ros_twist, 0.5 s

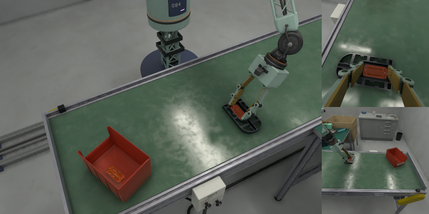R 942 -114 782, -1 -49 -87, -100 -1 2, 81. Base. Camera 1517 -713 1719, -60 24 -76, 43 90 -6

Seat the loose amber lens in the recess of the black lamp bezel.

twist: {linear: {x: 0.004, y: 0.001, z: 0.042}, angular: {x: -0.01, y: 0.14, z: 0.00}}
gripper: {position: 0.081}
cmd_vel: {linear: {x: 0.000, y: 0.000}, angular: {z: 0.000}}
